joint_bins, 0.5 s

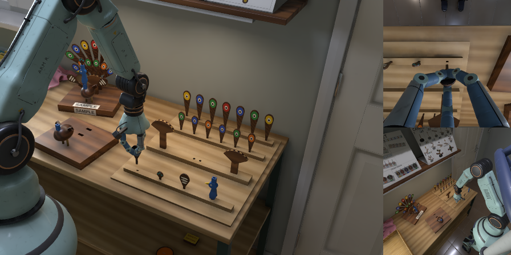R joints 9 32 120 1 24 -69, 407 -65 108, -1 0 -100, 51 86 -1, 0, tips 0 -7 146, 6 1 146, -8 6 147. Torso joints 314. Base. Camera -460 -699 919, 74 37 -56, 47 -88 3

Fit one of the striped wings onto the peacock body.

127 121 129 128 134 130 48 128 128 128 128 128 128 128 128 128 128 128 128 128
